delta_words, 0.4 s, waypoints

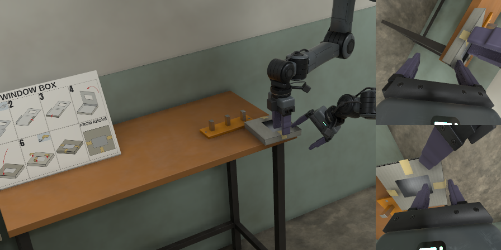R 238 868 1638, 0 100 0, 38 0 -93, 46. L 318 912 1654, -64 66 40, -56 -75 35, 87. Base. Camera 1709, -4 45 89, 100 9 0

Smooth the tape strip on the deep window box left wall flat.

R right 1 down 8 near 2 tipaway 6 tipleft 2 L right 2 down 4 tipnear 1 tipright 1 close 1 B500500500
